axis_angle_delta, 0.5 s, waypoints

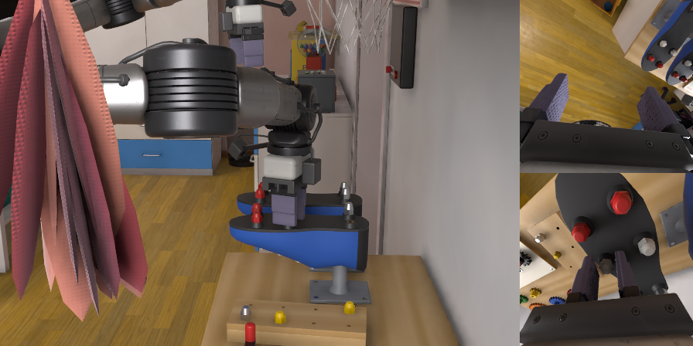R 567 -46 149, 0 0 -100, 53 85 0, 25. L 545 297 362, 5 -4 -100, 13 -99 4, 94. Camera 375 -1044 500, 14 95 -27, 99 -15 -1

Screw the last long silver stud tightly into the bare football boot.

right position: -1.2 -1.6 2.2; rotation: 0.00 0.00 1.00 30.3; gripper: 2.5
